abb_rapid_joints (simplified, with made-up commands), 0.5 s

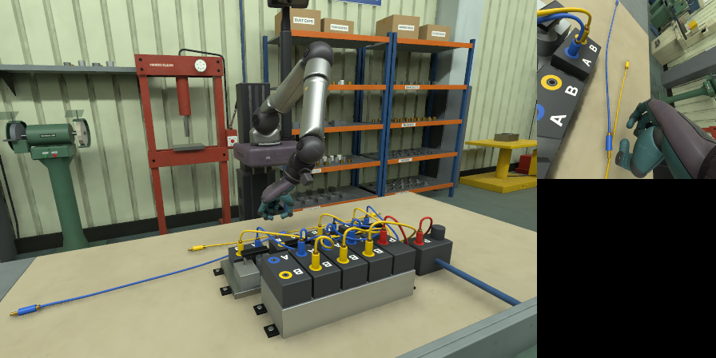R joints -17 55 -31 97 -4 51 103, 457 -123 878, -16 16 -97, -36 -93 -9, 10, tips 17 29 106, 18 65 108, 6 43 75, -10 40 66, -21 39 59. Torso joints 744. Base. Camera 1193 -436 1212, -90 35 -25, 37 93 -3
MoveAbsJ [-17.3,54.5,-31.1,97.4,-3.7,51.3,103.1], v10, fine, tool0;
g_MoveTo 9.8;
Set_thumb [17.5,29.4,106.3];
Set_index [17.5,65.0,108.0];
Set_middle [6.5,43.3,74.5];
Set_ring [-9.8,40.2,66.0];
Set_little [-21.4,39.0,59.4];
Set_torso [744.5];
Set_base [0.0,0.0,0.0];

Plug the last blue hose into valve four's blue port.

MoveAbsJ [-8.2,59.7,-28.6,85.2,7.0,71.5,107.8], v100, fine, tool0;
g_MoveTo 9.9;
Set_thumb [17.4,29.4,106.3];
Set_index [17.7,65.0,108.0];
Set_middle [5.7,43.4,73.8];
Set_ring [-9.8,40.3,65.8];
Set_little [-21.1,39.1,59.1];
